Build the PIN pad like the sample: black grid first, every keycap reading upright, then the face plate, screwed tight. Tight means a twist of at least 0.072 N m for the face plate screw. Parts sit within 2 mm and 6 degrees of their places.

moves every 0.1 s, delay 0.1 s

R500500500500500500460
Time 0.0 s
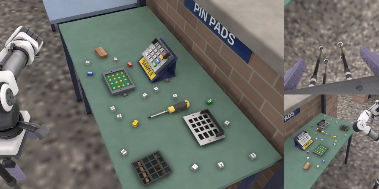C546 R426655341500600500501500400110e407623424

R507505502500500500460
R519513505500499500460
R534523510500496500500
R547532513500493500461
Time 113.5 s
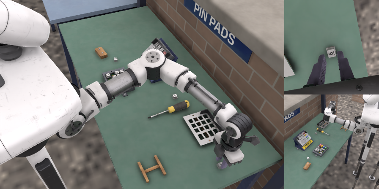C546 R576720371500600500531500405024e512653434

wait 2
R501502500
R503505500
R502508500
R501510501
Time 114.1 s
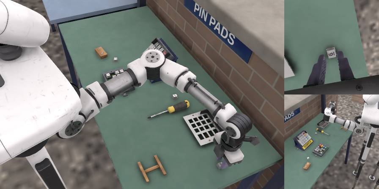C546 R576720371500600500531500405024e512654434

R500507501
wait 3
R500500500500500500486
hold
hold
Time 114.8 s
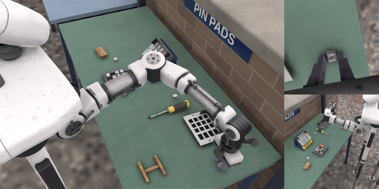C546 R577723371500600500531500405024e512655434

hold
hold
hold
R500495500
R499487501500500500495
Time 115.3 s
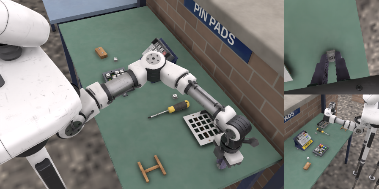C546 R577723371500600500531500405015e512655434

R492479509500501500504
R480474521500504500500e480482521
R468476535500509500500e468484534
R459485544500515500500e458490542
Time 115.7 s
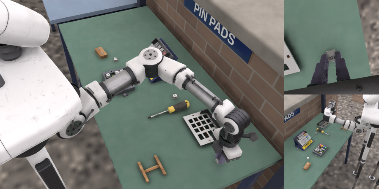C546 R574716375500600500529500404015e509652438

R455495550500519501500e452498544
R453499551500521501500e447500542
R453500552500522501500e443502539
R453500551500522500500e439502535
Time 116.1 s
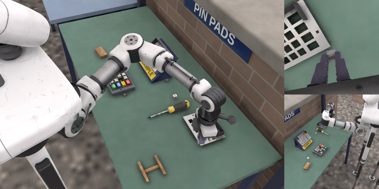C546 R557712393500600500506500400015e490649455

R453500552500522501500
R453500551501523501500
R453500551501523501500e433508521
R453500551500522500500e431508515
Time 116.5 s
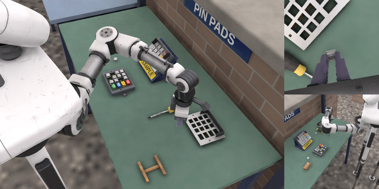C546 R538711414500600500476500403015e465651468

R454499552500522500500e429508510
R454499552500522500500e431509504
R454499551501523500500e432510499
R454499551501522500500e435511494
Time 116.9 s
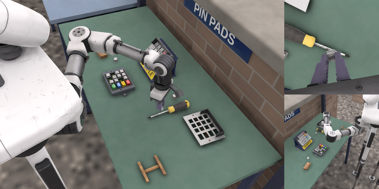C546 R520711435500600499448500415015e437655473

R454500551501522500500e439509489
R455499552501522500500e443510486
R455499551500523500500e446508483
R454499551500522500500
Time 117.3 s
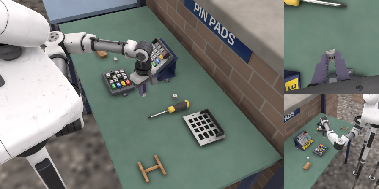C546 R501711455501600500424500435015e412659469

R455500551501519501500
R456501550501514500500e465508482
R463504541501509500500e474505485
R474508529501505500500e482503489
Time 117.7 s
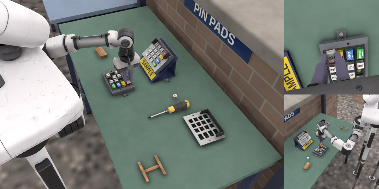C546 R483711475500600499410500456015e394663462

R487509515e492504495
R495505506
hold
hold
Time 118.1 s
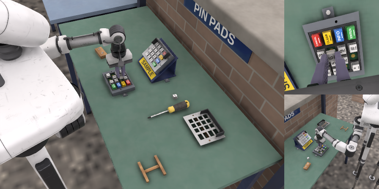C546 R476713483500600500408500460015e389664459

R501500500
R501501500
R500506500
R500511499500499500500
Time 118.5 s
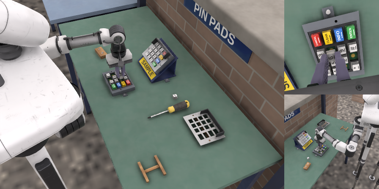C546 R476713483500600500408500460015e389664459

R500512499
R500508500
R500504500
hold
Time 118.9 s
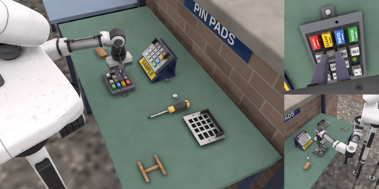C546 R476717483500600500409500459015e389667459

hold
hold
R500500500500500500511
hold
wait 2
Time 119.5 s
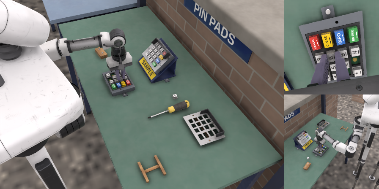C546 R476718483500600500409500459017e389667459

hold
hold
R500496500
R500490500
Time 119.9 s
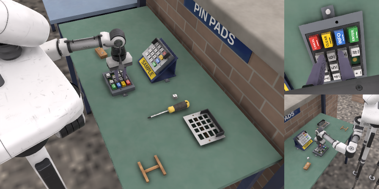C546 R476718483500600500409500459026e389667459

R498488508500496500500
R495490522500489500500
R491495537500478500500e504493502
R489498548500466500500e505493503
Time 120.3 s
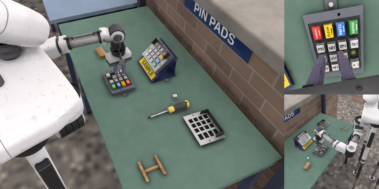C546 R475714488500600500413500451026e389665459

R487500553500458500500e508497505
R487501555500455500500e510499506
R487505554500455500500e515500509
R487507554501456500500e517501510
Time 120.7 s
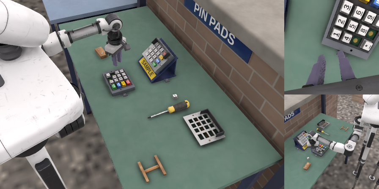C546 R470714509500600499453499412026e393664461

R489509546501465500500e516502509
R492515531501479500500
R496514517501491500500
hold
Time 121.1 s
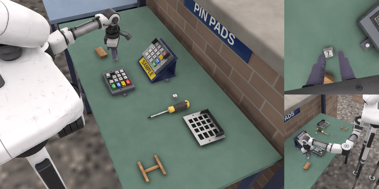C546 R466719525500600499493499400026e398665464

hold
hold
hold
R500503500500499500500
R501506500500498500500
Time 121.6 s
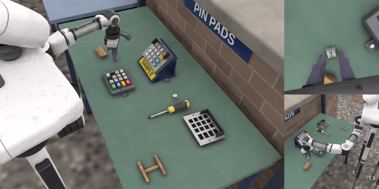C546 R466720526500600500494500400026e399666464

R501509500
R501509501500499500500
R500507501
R500503500
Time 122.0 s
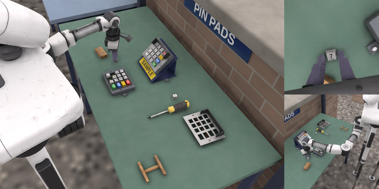C546 R466722526500600500496500400026e399667464

hold
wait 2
R500500500500500500486
hold
hold
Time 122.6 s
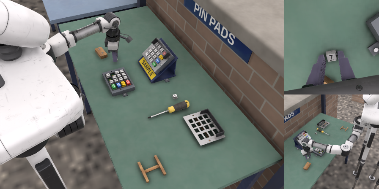C546 R466723526500600500496500400026e399668464

hold
hold
hold
R500496500500500500494
R500490500
